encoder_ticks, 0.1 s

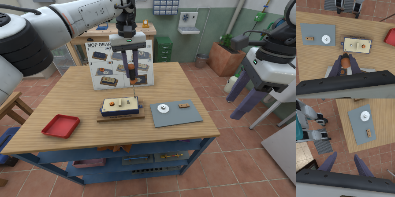R joints 104 58 -83 110 -76 105 -20, 409 -270 1090, 0 0 -100, 96 -27 0, 71. L joints 104 5 -95 39 -78 98 57, 607 94 1082, 0 0 -100, -38 93 0, 29. Torso joints 397. Camera 151 3 1369, 71 2 -70, 3 -100 0
3226,2705,1108,3300,1178,3244,1825,71,3230,2103,963,2493,1163,3163,2693,29,397

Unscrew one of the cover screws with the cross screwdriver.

3226,2705,1107,3298,1178,3244,1824,71,3232,2102,952,2496,1172,3156,3030,0,396
